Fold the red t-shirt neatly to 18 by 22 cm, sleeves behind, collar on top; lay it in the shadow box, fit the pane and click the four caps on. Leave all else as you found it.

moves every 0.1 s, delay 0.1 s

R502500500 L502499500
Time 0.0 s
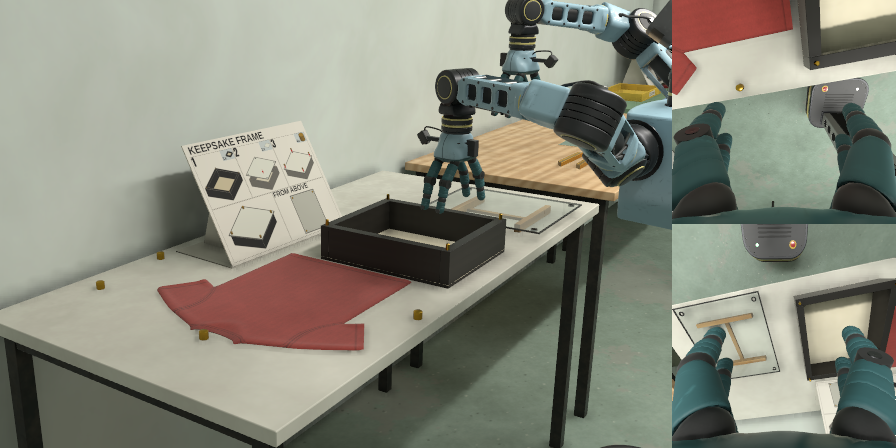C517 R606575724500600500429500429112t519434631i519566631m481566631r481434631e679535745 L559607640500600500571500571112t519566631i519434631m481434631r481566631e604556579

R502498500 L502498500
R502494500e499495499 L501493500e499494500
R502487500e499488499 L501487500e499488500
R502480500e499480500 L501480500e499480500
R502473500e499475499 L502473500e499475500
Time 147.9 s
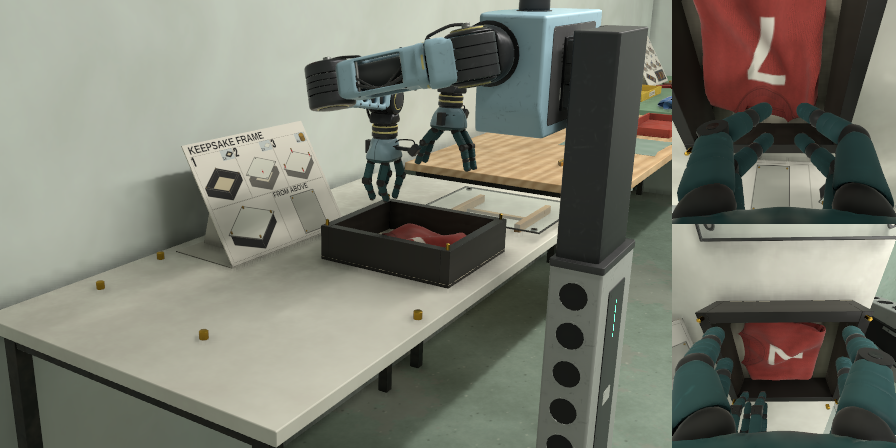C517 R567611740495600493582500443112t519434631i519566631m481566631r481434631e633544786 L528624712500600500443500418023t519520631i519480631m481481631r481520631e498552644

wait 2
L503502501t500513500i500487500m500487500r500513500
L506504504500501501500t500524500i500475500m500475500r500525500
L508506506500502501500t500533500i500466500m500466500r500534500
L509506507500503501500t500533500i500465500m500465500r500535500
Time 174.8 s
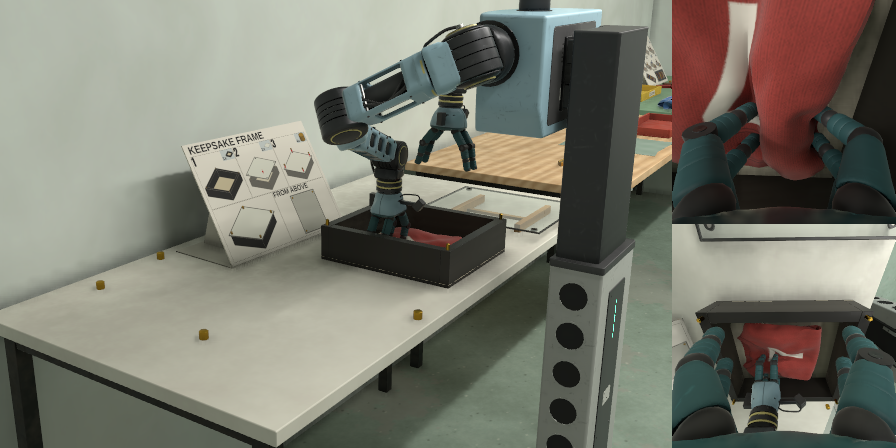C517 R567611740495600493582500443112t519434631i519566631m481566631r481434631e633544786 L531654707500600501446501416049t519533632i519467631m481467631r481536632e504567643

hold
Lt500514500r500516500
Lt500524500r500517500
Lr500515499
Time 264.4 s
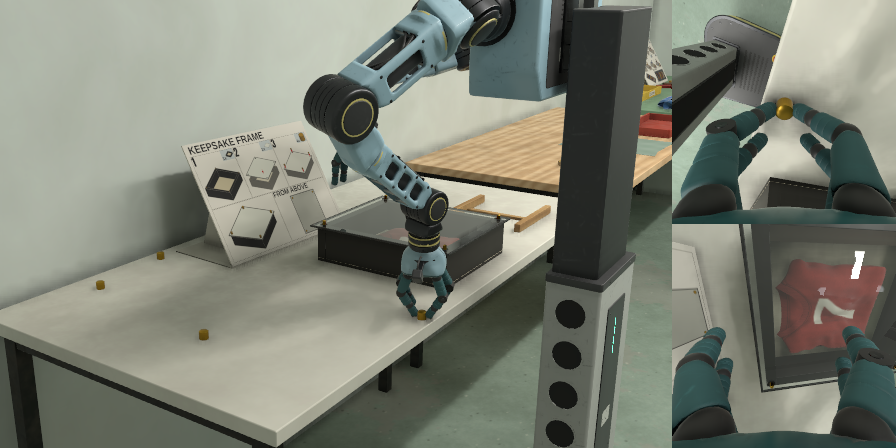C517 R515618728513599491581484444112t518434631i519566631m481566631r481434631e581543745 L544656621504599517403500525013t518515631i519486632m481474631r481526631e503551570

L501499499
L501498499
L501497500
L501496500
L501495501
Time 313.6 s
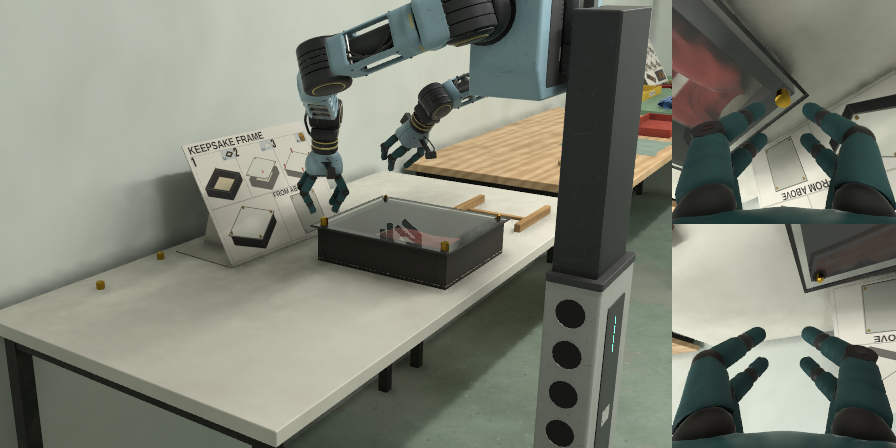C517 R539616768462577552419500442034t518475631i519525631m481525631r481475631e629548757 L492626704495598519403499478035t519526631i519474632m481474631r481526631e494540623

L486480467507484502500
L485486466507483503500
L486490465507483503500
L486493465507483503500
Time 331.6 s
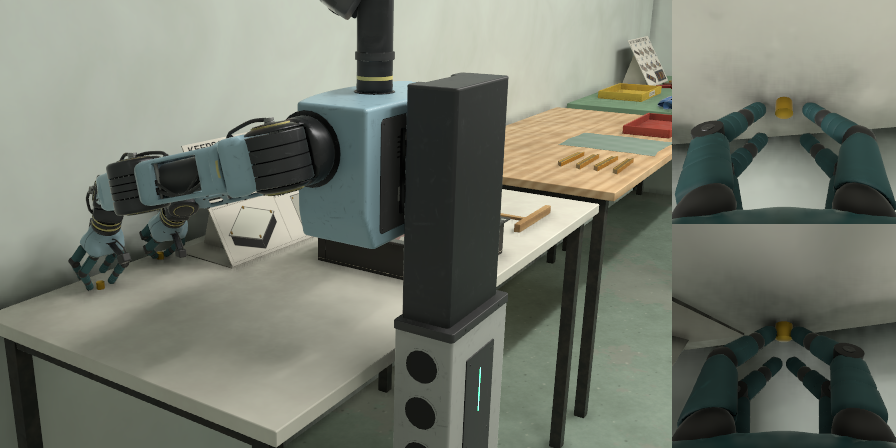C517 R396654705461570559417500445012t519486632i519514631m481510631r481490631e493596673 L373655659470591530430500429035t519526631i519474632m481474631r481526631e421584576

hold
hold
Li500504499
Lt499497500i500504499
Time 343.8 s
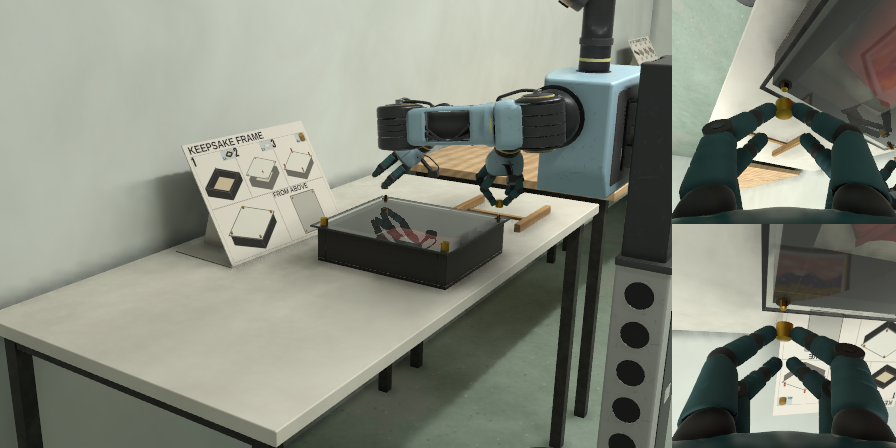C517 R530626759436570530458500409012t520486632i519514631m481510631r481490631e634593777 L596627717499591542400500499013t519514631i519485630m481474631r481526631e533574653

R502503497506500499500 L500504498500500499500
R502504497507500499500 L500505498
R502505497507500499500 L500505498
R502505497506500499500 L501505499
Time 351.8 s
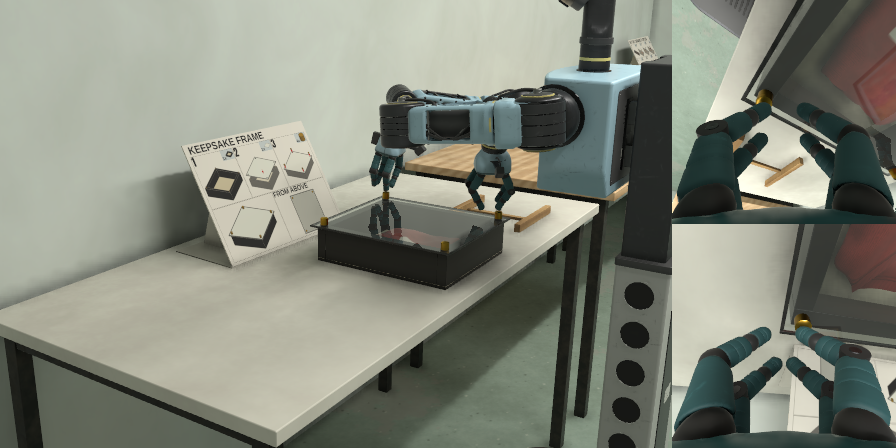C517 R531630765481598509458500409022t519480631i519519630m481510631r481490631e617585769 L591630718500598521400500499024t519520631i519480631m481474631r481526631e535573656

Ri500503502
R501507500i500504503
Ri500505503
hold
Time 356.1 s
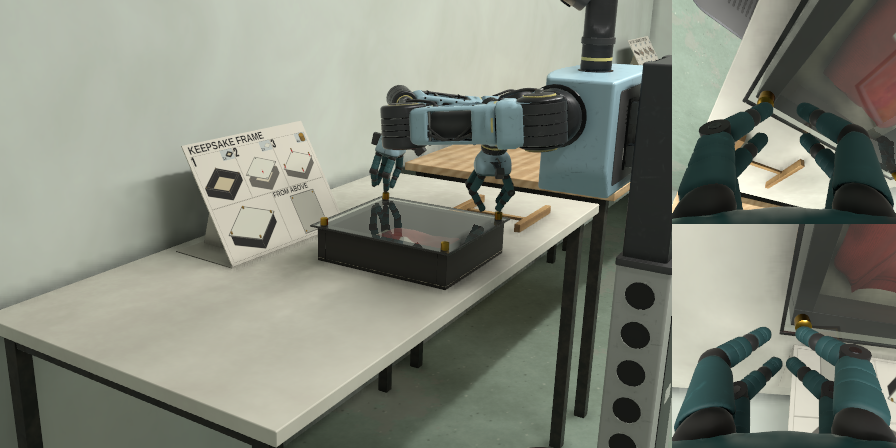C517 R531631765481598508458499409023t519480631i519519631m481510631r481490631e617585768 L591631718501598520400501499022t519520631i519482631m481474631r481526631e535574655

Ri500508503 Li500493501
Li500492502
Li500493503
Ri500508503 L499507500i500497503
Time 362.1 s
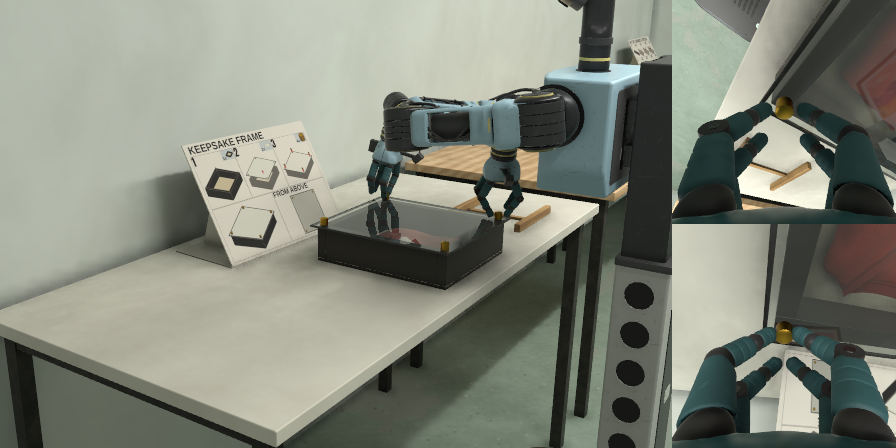C517 R529634760481598509459501409013t519486630i519515631m481510631r481490631e615587766 L596634718500598521400500499021t519519631i519481631m481474631r481526631e537576659

hold
Lt500497500i500503500
Lt499496500i500504499
Lt499494499i500506498
Lt499493499i500508498
Lt500493498i500509497
Lt500492497i500510496
Lt501492496i500512495
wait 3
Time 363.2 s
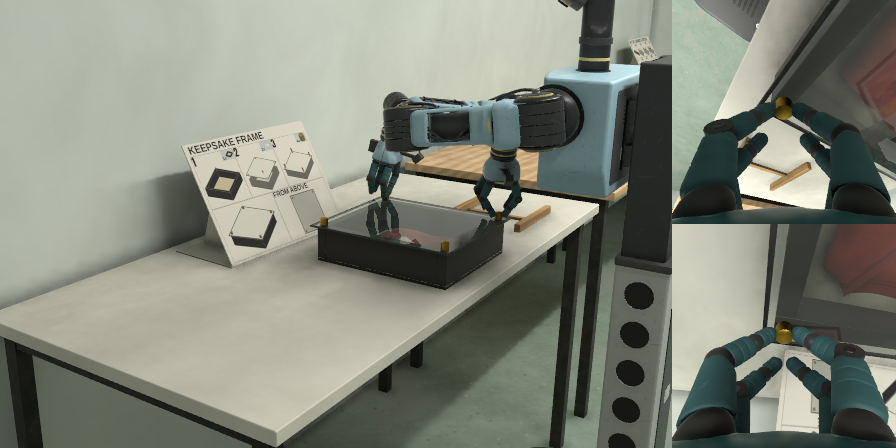C517 R529634760481598509459501409013t519486630i519515631m481510631r481490631e615587766 L596634718500598521400500499013t519514631i519485631m481474631r481526631e537576659

hold
L501499499
hold
L501498499
hold
L501498499
L501498499
L501497499
hold
R501499499 L501500499
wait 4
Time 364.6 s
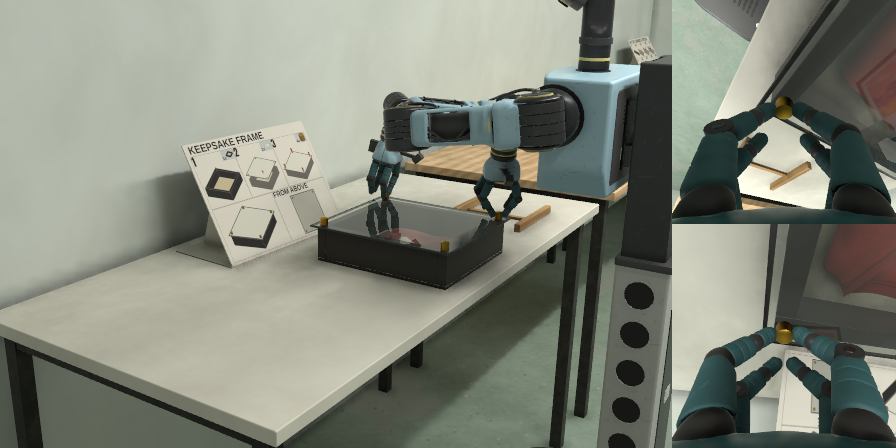C517 R529634760481598509459501409015t519484631i519516631m481510631r481490631e615587766 L596634718500598521400500499015t518516632i519484632m481474631r481526631e537576659

hold
Rt500500501i500499500 Lt499500500i500501500
Rt500500501i500499500 Lt499500500i500501500
Rt500499500i500502500m500502500r500498500 Lt500501500i500498500m500498500r500502500
Rt500497499i500503500m500504500r500496500 Lt501503500i500496500m500496500r500504500
Rt500492499i500508499m500512500r500488500 Lt501511499i500489499m500492500r500508500
Rt500479500i500519500m500523500r500477500 Lt500524499i500478499m500481500r500519500
Rt500470501i500529500m500532500r500468500 Lt500531500i500469500m500472500r500529500
Rt500465501i500535500m500537500r500462500 Lt499535500i500464500m500468500r500532500
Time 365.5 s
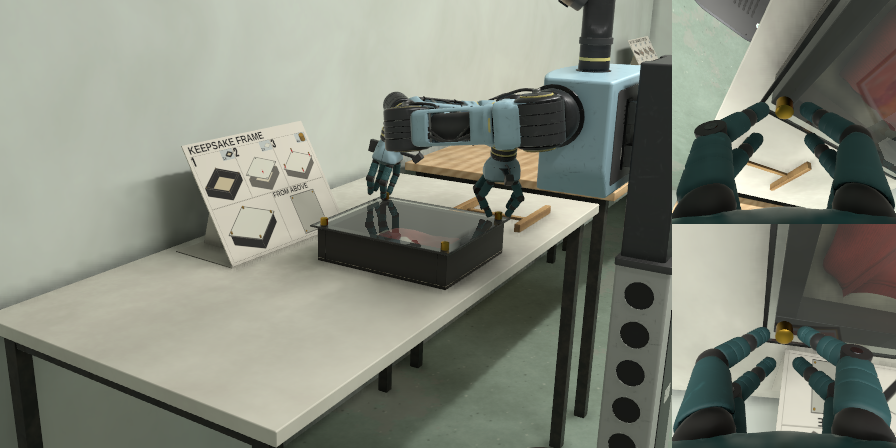C517 R529634760481598509459501409042t519470631i519528631m481525632r481475632e615587766 L597634718500598521400500499047t519533631i519470631m481462632r481538632e537576659

Rt500472500i500533499m500535499r500464499 Li500469499m500477499r500523499
Rt500482499i500522499m500524499 Lt500516499
Rt500491499 Lt500507499
hold
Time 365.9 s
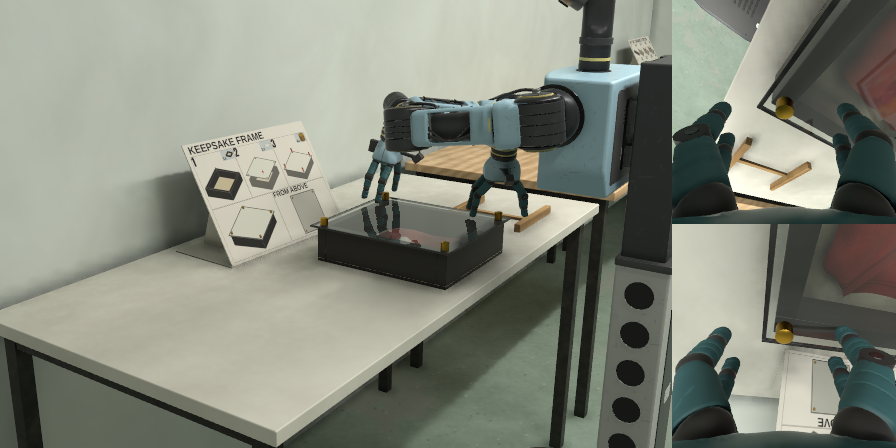C517 R529634760481598509459501409111t519436631i519564631m481563632r481437632e615587766 L596634718500598521400500499112t519564631i519436631m481435631r481565631e537576659

Li500499500
hold
R501499499 L500499499
R501498499 L500498499
R501496499 L501496499
R501491499 L501491499
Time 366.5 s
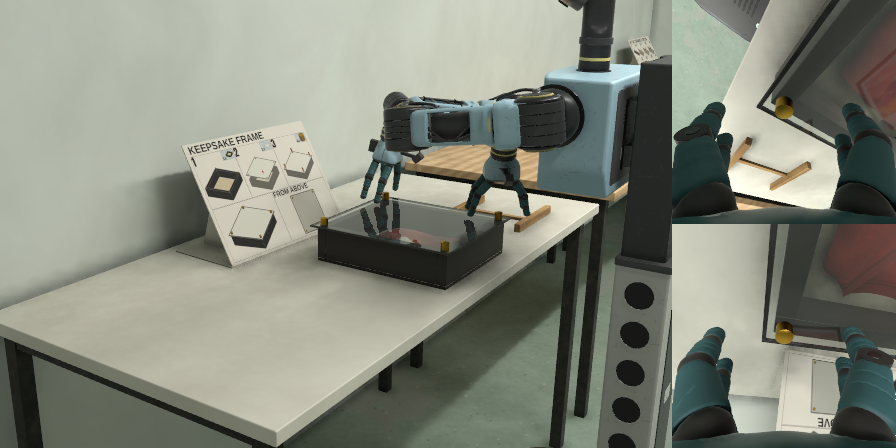C517 R529634760481598509459501409112t519434631i519566631m481566631r481434631e615587766 L596634718500598521400500499112t519566631i519434631m481435631r481566631e537575659

R501486499 L501486499
R501479499 L501480499
R503476499 L498477498
R507475500 L490476497500498500500
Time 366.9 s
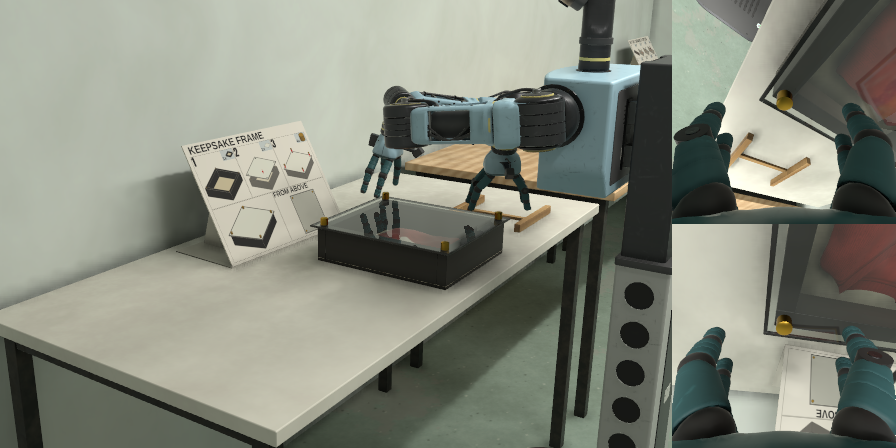C517 R529629760481598509459501409112t519434631i519566631m481566631r481434631e615585767 L596629718500598522400500499112t519566631i519434631m481435631r481566631e537574659

R511475501 L483476496500497500500
R515476501 L478477494499496500500
R516476501 L476478494499496500500
R517476502 L475478494499496500500
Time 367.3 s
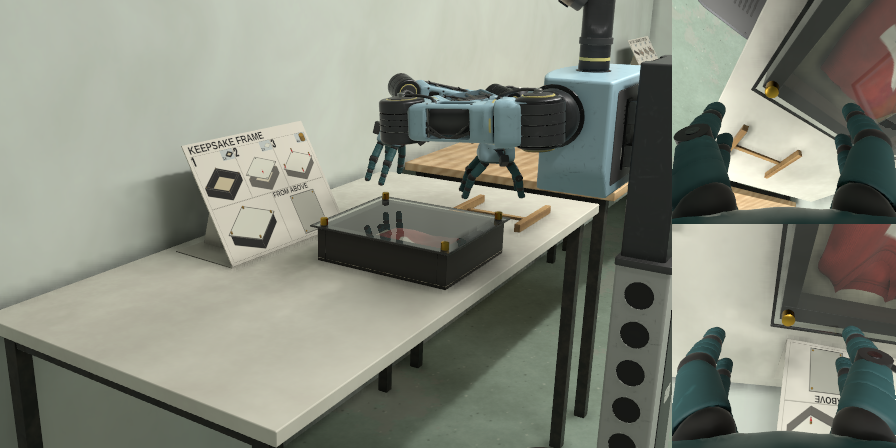C517 R533621761480598509459501409112t519434631i519566631m481566631r481434631e617583770 L590621717500598521400501496112t519566631i519434631m481435631r481566631e534570654

R517477502 L475478494500496501500
R519478503499501499500 L474479493500496501500
R520481503 L474481492500495501500
R523483503 L472483491500495500500
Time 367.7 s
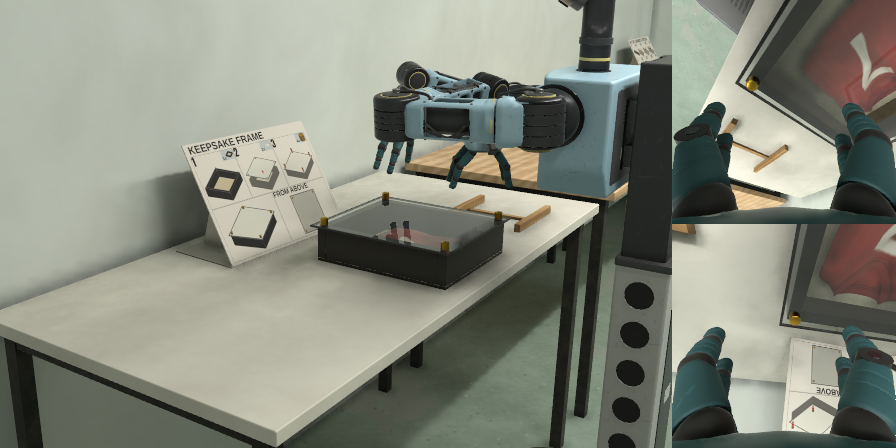C517 R538614762481598509458500409112t519434631i519566631m481566631r481434631e621581773 L582614715498598521400500491112t519566631i519434631m481435631r481566631e531567648

R524485503 L472485490499495500500
R525486503 L471486490500496500500
R526487504 L471487489500496500500
R526487504 L471487489500496501500
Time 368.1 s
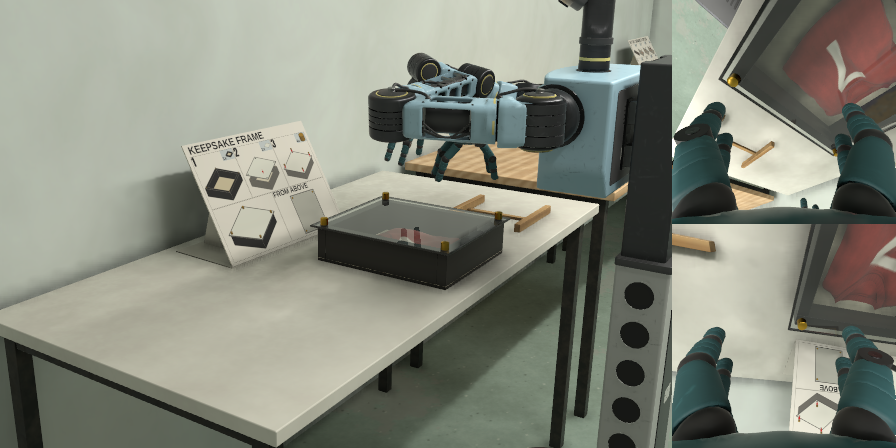C517 R546610763481598509458500409112t519434631i519566631m481566631r481434631e626581777 L573610712498598521401501486112t519566631i519434631m481435631r481566631e528566640

R526488504e518495511 L471486489500495501500
R525488504e519490512 L471486489499495501500
R526487504e522487513 L471486489500495500500
R526487504e520489511 L471487489500496500500
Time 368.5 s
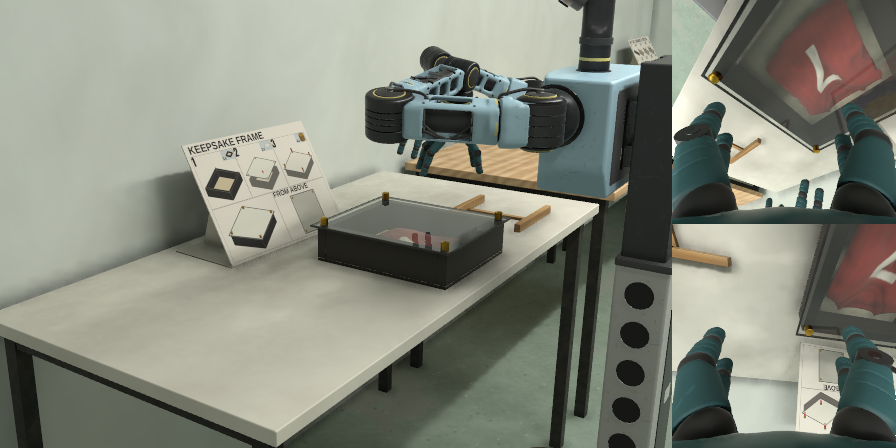C517 R553606764481598509458500409112t519434631i519566631m481566631r481434631e633579781 L563606709496598521402500481112t519566631i519434631m481435631r481566631e526564633

R526487503e520489510 L471487489500496500500
R526487503e522488510 L471487489500496501500
R526487504e521486509 L471487489499495501500
R526487504e521487508 L471487489500495501500
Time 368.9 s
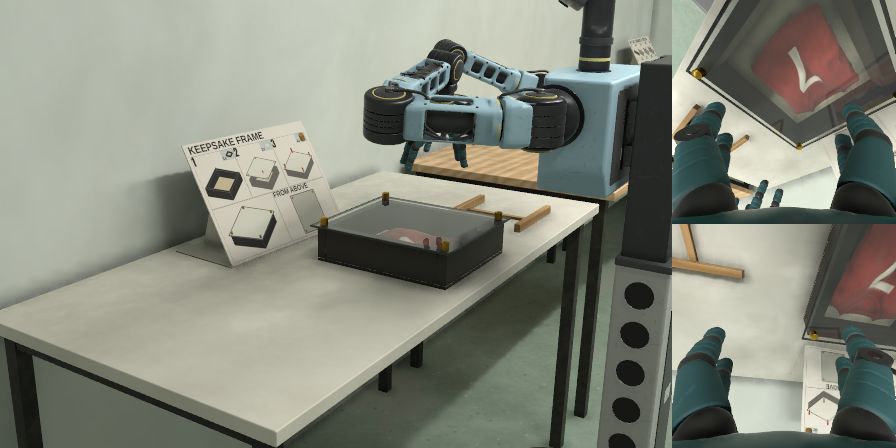C517 R561602766481598509458500409112t519434631i519566631m481566631r481434631e640575784 L554602705495598520403500477112t519566631i519434631m481435631r481566631e525563626

R523489504e518492506 L474488491500496500500
R516493502 L483491493
hold
R503498500 L497498498
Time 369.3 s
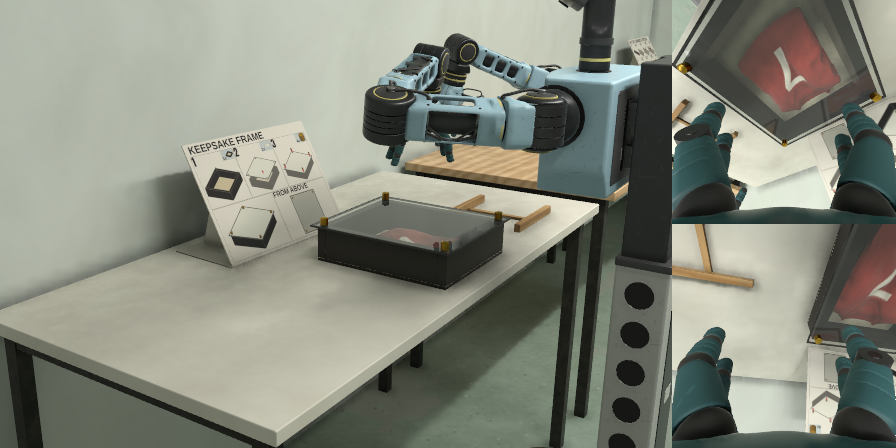C517 R567599767481598509458500409112t519434631i519566631m481566631r481434631e645573786 L547599703495598520403501474112t519566631i519434631m481435631r481566631e525562622

hold
hold
R501499499
B498500500
B490500500
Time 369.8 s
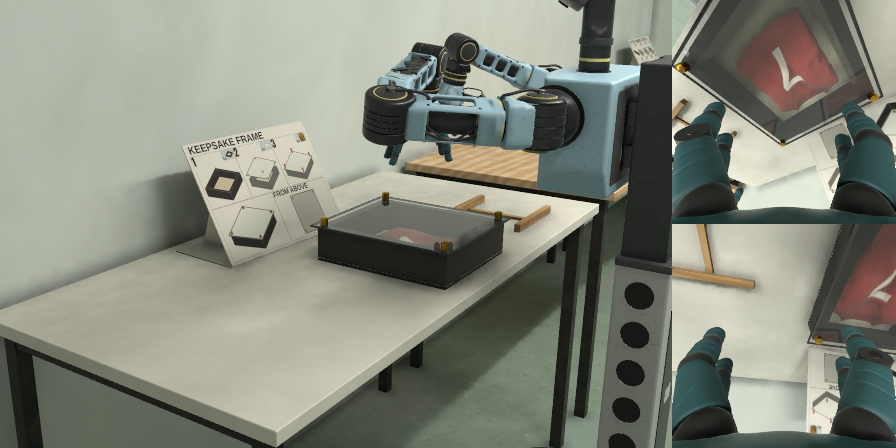C517 R567599767481598509458500409112t519434631i519566631m481566631r481434631e645573786 L547599703495598520404500474112t519566631i519434631m481435631r481566631e526562621

B476500500
B462500500
B451500500
B443500500
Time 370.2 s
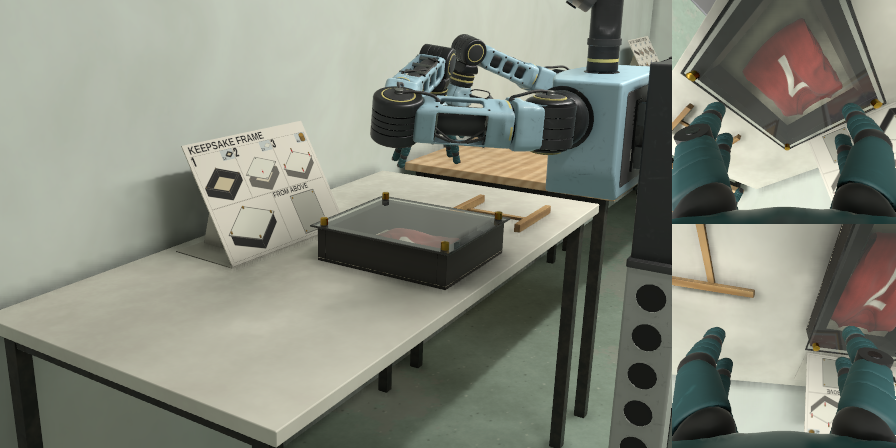C517 R576599761482598509458500409112t519434631i519566631m481566631r481434631e657573778 L556599697495598520404500474112t519566631i519434631m481435631r481566631e537562613

B437500500
B436500500
B439500500
B446500500
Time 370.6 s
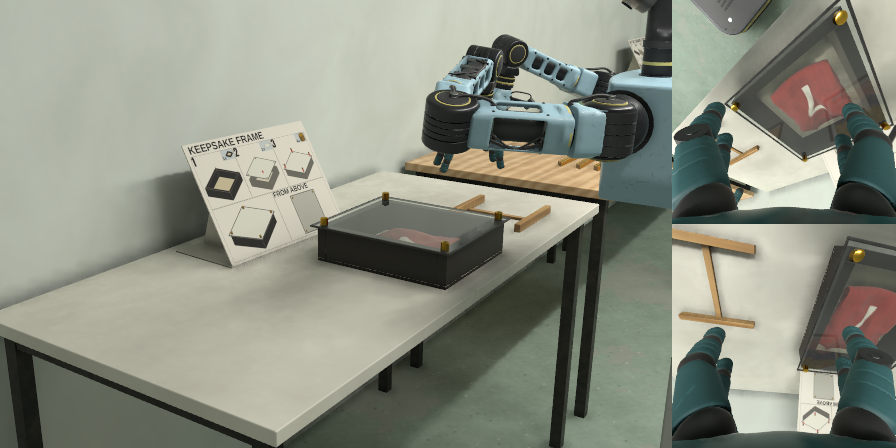C517 R599599745481598509458500409112t519434631i519566631m481566631r481434631e678573763 L578599682495598520404500474112t519566631i519434631m481435631r481566631e559562599

B454500500
B466500500
B480500500
hold
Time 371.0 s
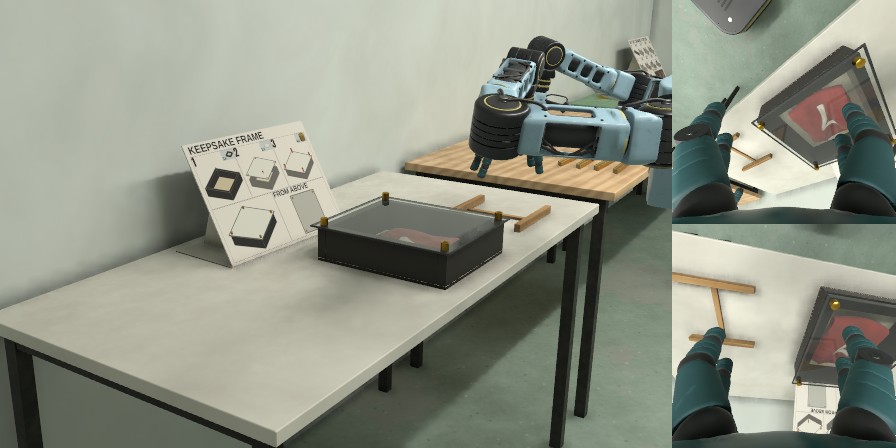C517 R614598735481598509458500409112t519434631i519566631m481566631r481434631e691573754 L593598671495598520404500474112t519566631i519434631m481435631r481566631e571562590

hold
hold
hold
hold
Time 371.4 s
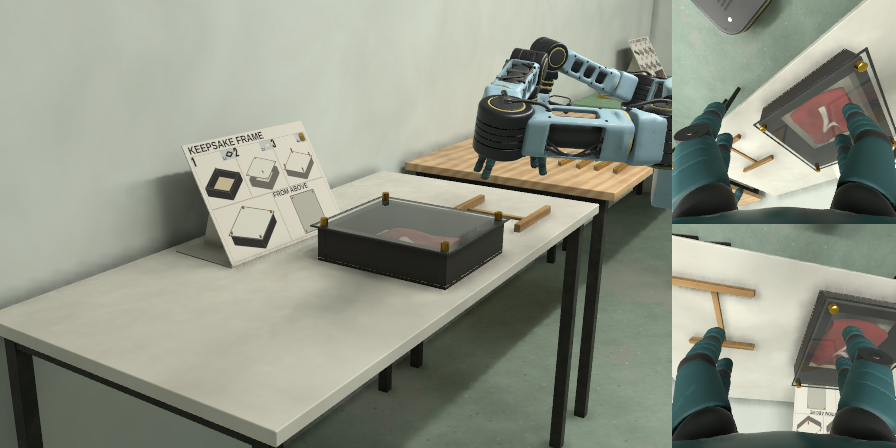C517 R613599736482598508458500409112t519434631i519566631m481566631r481434631e691573754 L592599672495598520404501474112t519566631i519434631m481435631r481566631e571562590

hold
hold
hold
hold
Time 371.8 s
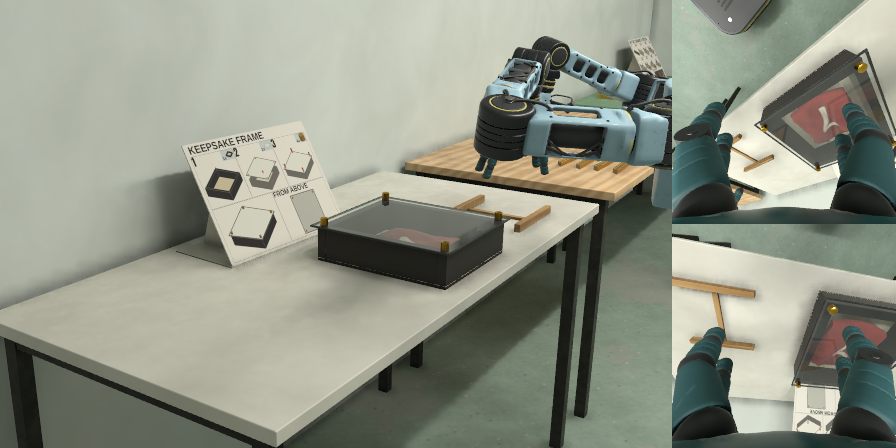C517 R614599735481598509458500409112t519434631i519566631m481566631r481434631e691573754 L593599671495598520404500474112t519566631i519434631m481435631r481566631e572562590

hold
hold
hold
hold
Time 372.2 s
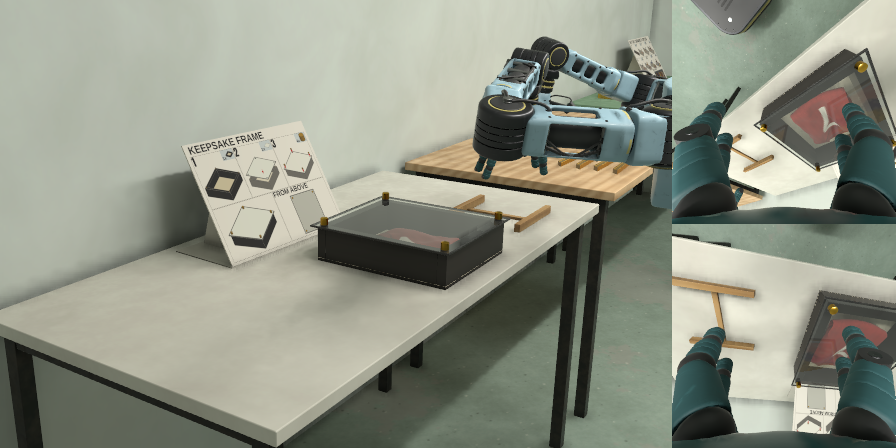C517 R614599735481598509458500409112t519434631i519566631m481566631r481434631e691573754 L593599671495598520404500474112t519566631i519434631m481435631r481566631e572562590

hold
hold
hold
hold
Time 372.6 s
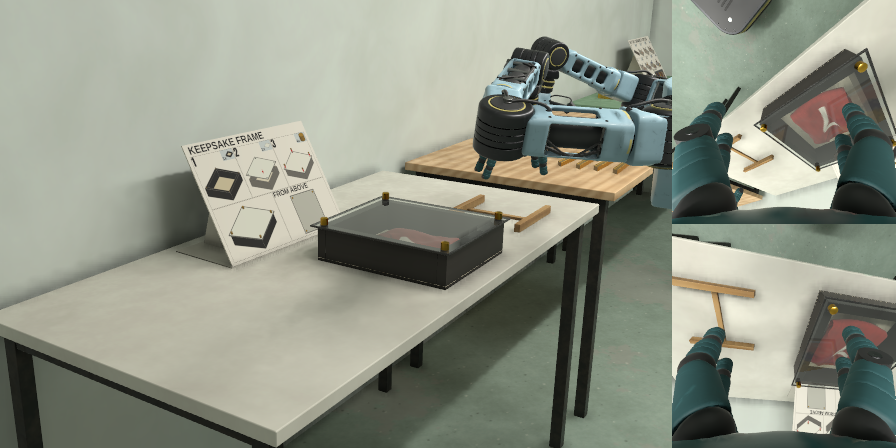C517 R613599735481598509458500409112t519434631i519566631m481566631r481434631e691573754 L593599671495598520404500474112t519566631i519434631m481435631r481566631e572562590

hold
hold
hold
hold
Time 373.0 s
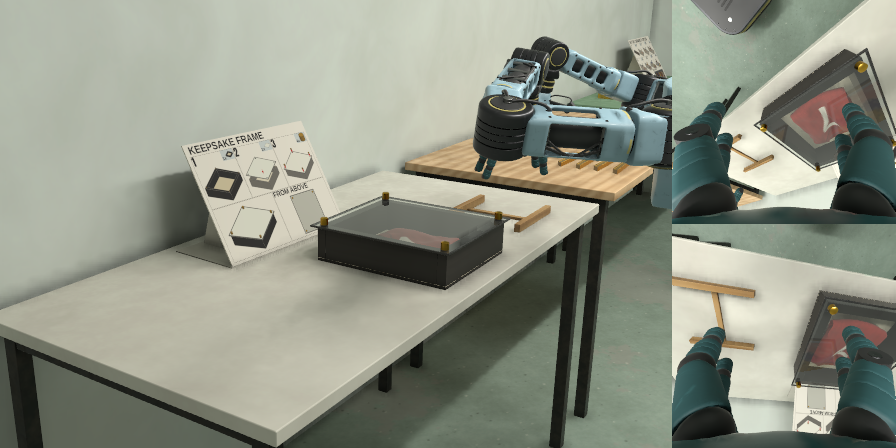C517 R613599735481598509458500409112t519434631i519566631m481566631r481434631e691573754 L593599671495598520404500474112t519566631i519434631m481435631r481566631e572562590

done
